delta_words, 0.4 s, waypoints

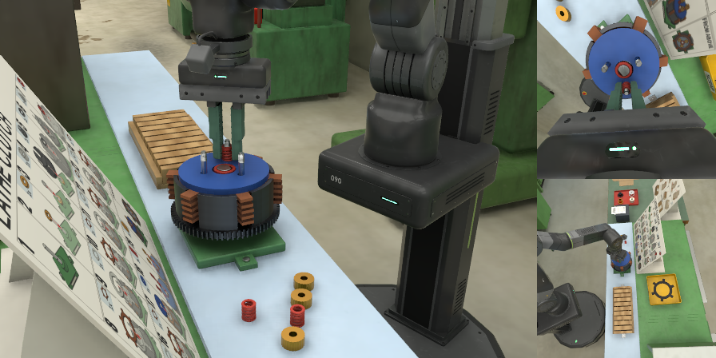R -54 307 735, 0 100 0, -99 0 17, 15. Base. Camera 429, 0 43 90, 100 0 0

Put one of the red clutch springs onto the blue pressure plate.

R right 0 tipaway 0 open 11 B500500500
